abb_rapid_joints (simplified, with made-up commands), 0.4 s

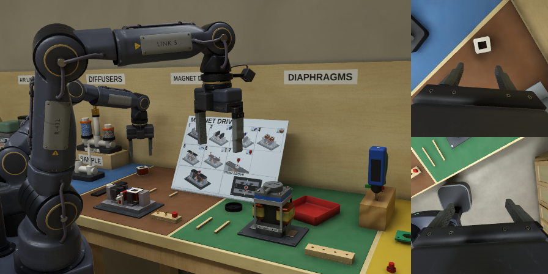R joints -4 3 -20 78 -18 93 -19, 375 -416 310, 0 0 -100, 0 -100 0, 110. L joints 10 48 -3 50 -25 75 57, 620 396 108, 3 13 -99, 90 -44 -3, 67. Torso joints 510. Base. Camera -184 -1082 499, 60 77 -20, 78 -62 -4
T_ROB_R: MoveAbsJ [-3.7,2.9,-20.5,77.9,-18.2,93.2,-18.6], v10, fine, tool0;
T_ROB_R: g_MoveTo 110.0;
T_ROB_L: MoveAbsJ [10.1,48.4,-2.8,49.9,-25.2,75.0,56.7], v10, fine, tool0;
T_ROB_L: g_MoveTo 67.3;
Set_torso [510.0];
Set_base [0.0,0.0,0.0];

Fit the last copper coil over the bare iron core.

T_ROB_R: MoveAbsJ [-3.8,2.9,-20.5,77.9,-18.2,93.2,-18.7], v10, fine, tool0;
T_ROB_L: MoveAbsJ [12.5,57.0,-6.4,39.3,-23.6,74.6,68.1], v150, fine, tool0;
